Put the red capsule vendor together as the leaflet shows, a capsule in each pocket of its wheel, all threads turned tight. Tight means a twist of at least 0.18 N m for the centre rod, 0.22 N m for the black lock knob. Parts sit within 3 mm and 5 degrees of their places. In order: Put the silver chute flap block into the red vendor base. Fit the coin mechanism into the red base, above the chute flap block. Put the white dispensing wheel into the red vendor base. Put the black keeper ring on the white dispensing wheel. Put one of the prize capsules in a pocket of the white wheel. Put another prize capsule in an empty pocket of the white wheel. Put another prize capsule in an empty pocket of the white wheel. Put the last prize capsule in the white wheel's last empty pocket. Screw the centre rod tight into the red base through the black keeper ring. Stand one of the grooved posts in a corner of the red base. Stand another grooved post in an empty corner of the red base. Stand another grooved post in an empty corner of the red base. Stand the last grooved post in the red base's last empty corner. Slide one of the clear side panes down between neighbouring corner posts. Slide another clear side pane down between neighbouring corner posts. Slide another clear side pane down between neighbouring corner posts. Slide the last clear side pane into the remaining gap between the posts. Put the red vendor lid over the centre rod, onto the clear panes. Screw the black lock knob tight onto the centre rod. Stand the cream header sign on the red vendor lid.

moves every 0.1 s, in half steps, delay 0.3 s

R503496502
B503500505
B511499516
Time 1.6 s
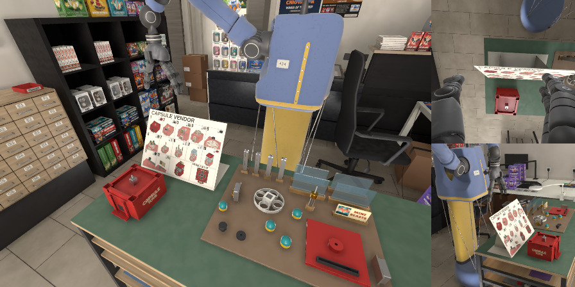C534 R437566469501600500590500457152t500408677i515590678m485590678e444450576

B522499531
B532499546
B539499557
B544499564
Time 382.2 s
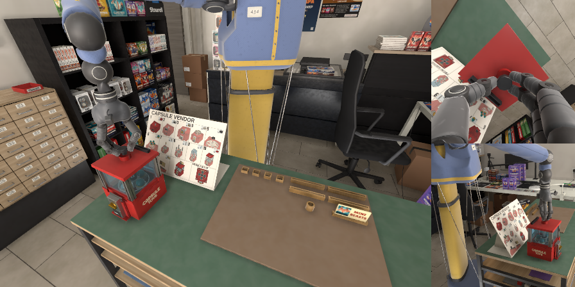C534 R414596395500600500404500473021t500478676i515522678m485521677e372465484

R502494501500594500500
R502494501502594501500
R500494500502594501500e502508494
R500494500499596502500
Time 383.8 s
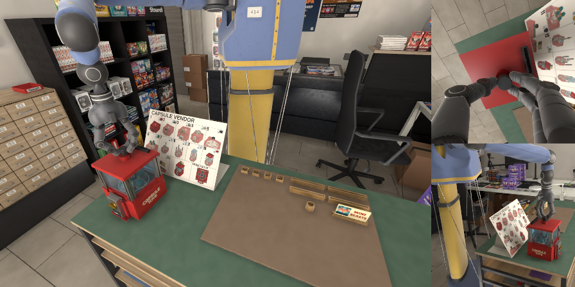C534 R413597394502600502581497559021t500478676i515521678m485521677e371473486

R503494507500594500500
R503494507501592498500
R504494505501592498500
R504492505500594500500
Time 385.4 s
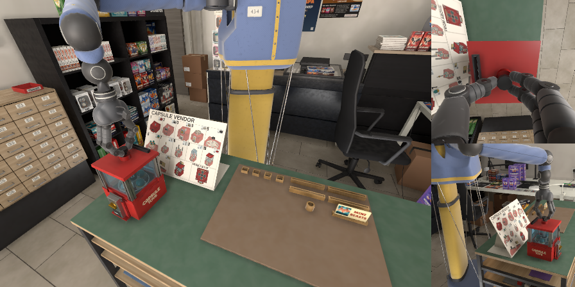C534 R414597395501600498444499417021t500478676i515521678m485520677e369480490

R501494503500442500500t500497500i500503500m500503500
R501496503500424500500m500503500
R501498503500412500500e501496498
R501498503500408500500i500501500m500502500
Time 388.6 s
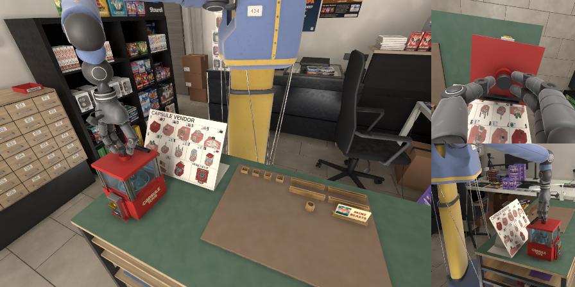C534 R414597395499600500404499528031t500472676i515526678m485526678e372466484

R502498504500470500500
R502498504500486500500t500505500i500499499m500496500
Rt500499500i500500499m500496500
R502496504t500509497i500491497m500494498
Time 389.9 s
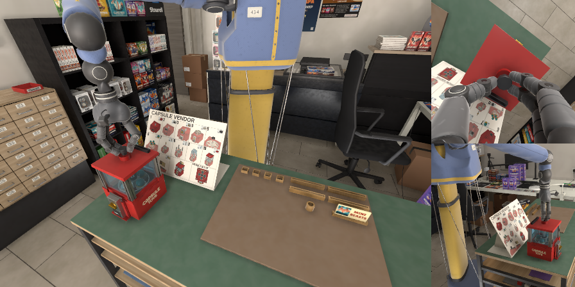C534 R414597395499600500400499500020t500478676i515521678m485520677e372466485

R502494501502586501500e502508494
R502494501500578500500i500476490
R501494503500570500500
R501494503500562500500
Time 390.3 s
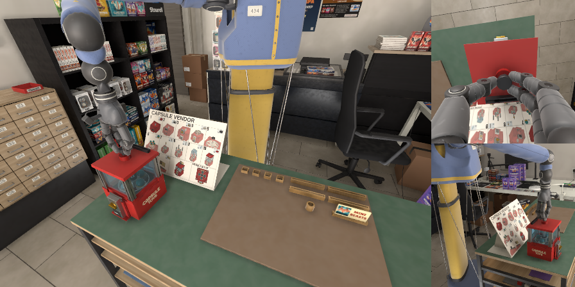C534 R414597394499600501424499565020t500478676i515521678m485519677e372468484

R501494503502558501500e503502495
R501494503502558501500
R502494504500560500500
R502494504500560500500
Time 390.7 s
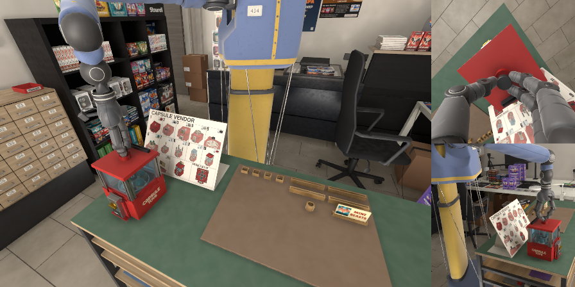C534 R414597394500600502469498595020t500478676i515521678m485519677e372470484

R502494504502558501500
R502494504502558501500e501504496
R502494504500560500500
R502494504500560500500
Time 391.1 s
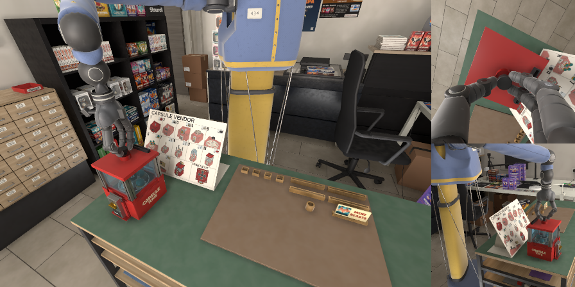C534 R414597394501600502514498599020t500478676i515521678m485519677e372471485

R501494506500558500500
R502494504500554500500e500502500
R503496502500496500500
R503496502500472500500
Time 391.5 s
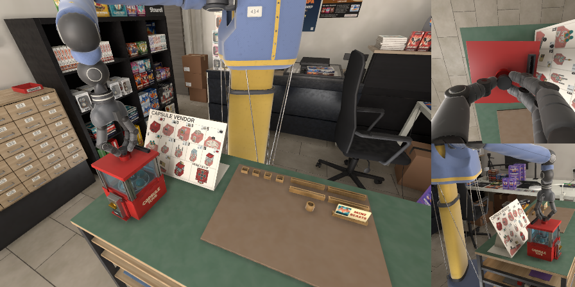C534 R413597394501600502556497583020t500478676i515521678m485519677e371472485

hold
hold
hold
R502496504500506500500
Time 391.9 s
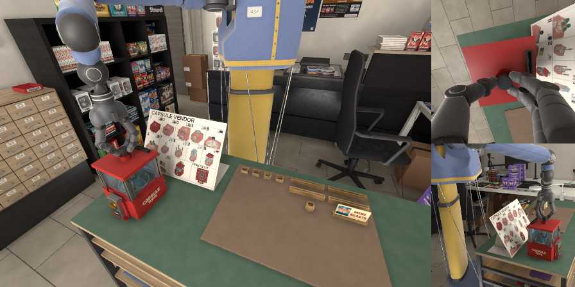C534 R413597394501600502563497577019t500478676i515521678m485519677e371472485

R502496504500514500500
R502496504500518500500
R502496504500518500500
R502496504500518500500
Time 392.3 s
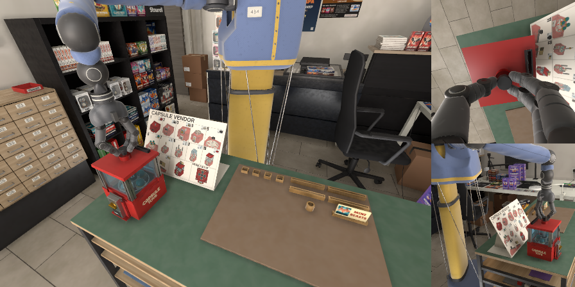C534 R413597394501600502566497575019t500478676i515521678m485520677e371472485

R502496504500518500500
R502496504500518500500
R502496504500520500500
R502496504500520500500
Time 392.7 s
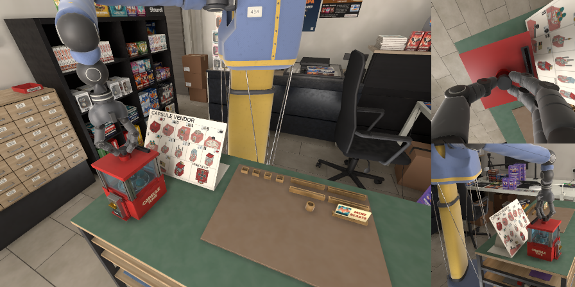C534 R413597394502600502575497566019t500478676i515521678m485520677e371473485

R502496504498518499500
R502496504498514499500
R502496504500510500500
R503496502500508500500
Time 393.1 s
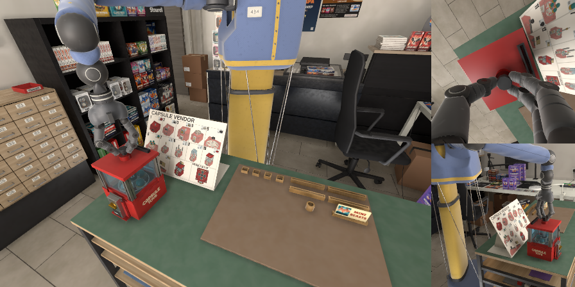C534 R413597394502600502584497555019t500478676i515521678m485520677e371474486

R503496502500508500500
R503496502500508500500
R503496502500508500500
R503496502500508500500
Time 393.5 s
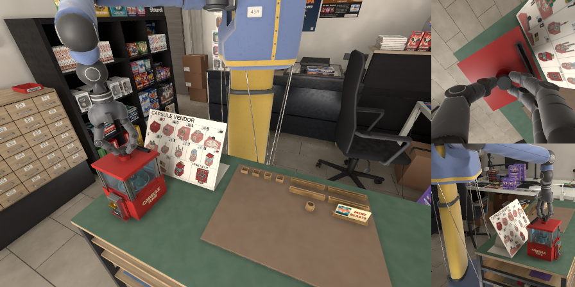C534 R413597394503600501587497549019t500478676i515521678m485520677e371474487

R502496504500508500500
R502496504500508500500
R502496504500508500500
R502496504499508502500
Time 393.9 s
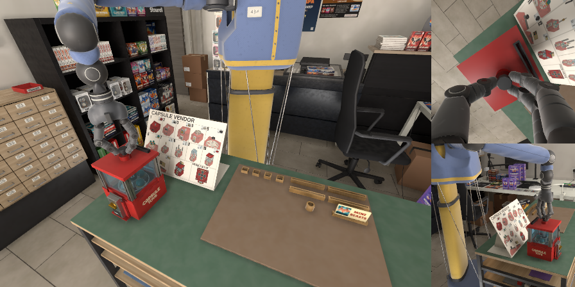C534 R413597394503600501589497545019t500478676i515521678m485520677e371474487

R503496502499508502500
R503496502500508500500
R502496504500508500500
R502496504500508500500
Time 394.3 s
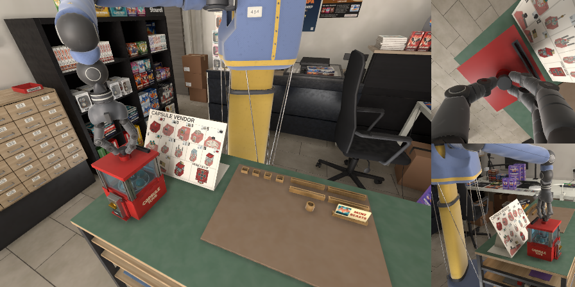C534 R413597394502600501591498541019t500478676i515521678m485520677e371474487

R502496504500508500500
R502496504500508500500
R502496504500508500500
R502496504498514499500
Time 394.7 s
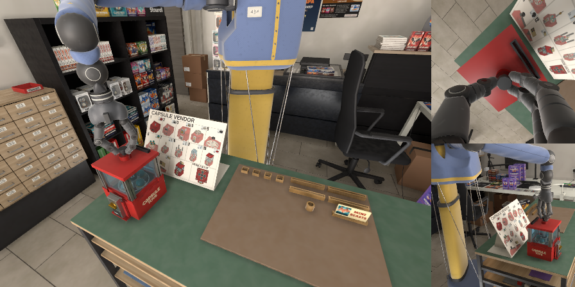C534 R413597394502600501593497537019t500478676i515521678m485520677e370475487

R502496504498518499500
R502496504500520500500
R502496504500520500500
R503496502500520500500
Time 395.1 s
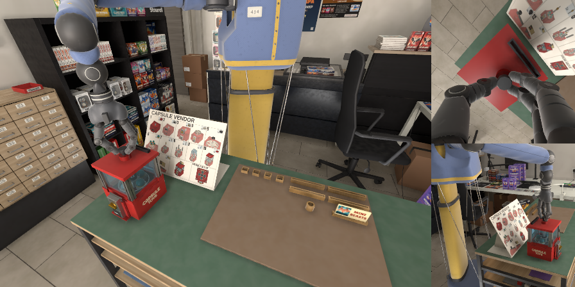C534 R413597394503600501595497530019t500478676i515521678m485520677e370475488

R502496504500520500500
R502496504500520500500
R502496504500520500500
R502496504500516500500
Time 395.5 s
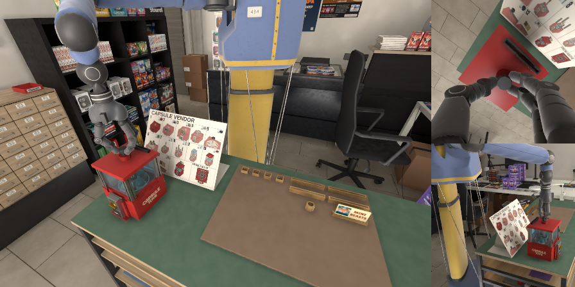C534 R413597394503600501599497516019t500478676i515521678m485520677e370476488

R502496504500512500500
R502496504500510500500
R503496502500498500500
hold
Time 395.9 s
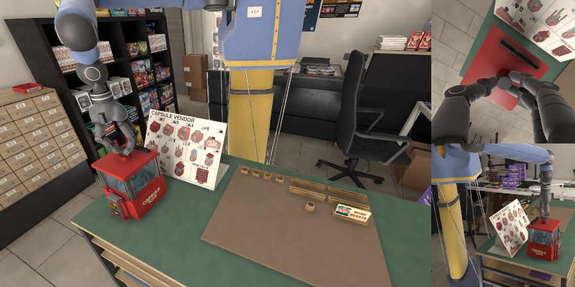C534 R413597394503600500600497505019t500478676i515521678m485520677e370476488

hold
hold
hold
R502496504500506500500
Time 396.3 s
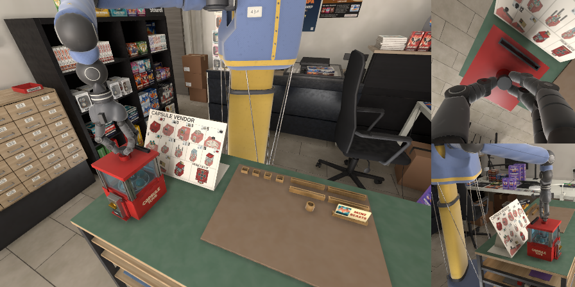C534 R413597394503600501600497506019t500478676i515521678m485520677e370476488

R502496504500510500500
R502496504500510500500
R502496504500508500500
hold
R503496502499506502500
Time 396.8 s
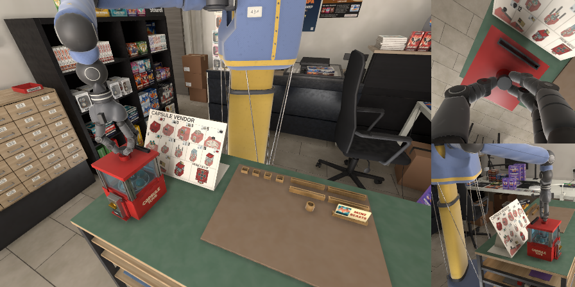C534 R413597394503600501600497503019t500478676i515521678m485520677e370476488

hold
hold
Rt500522490i500482493m500485494
Rt500508497i500494498m500495498
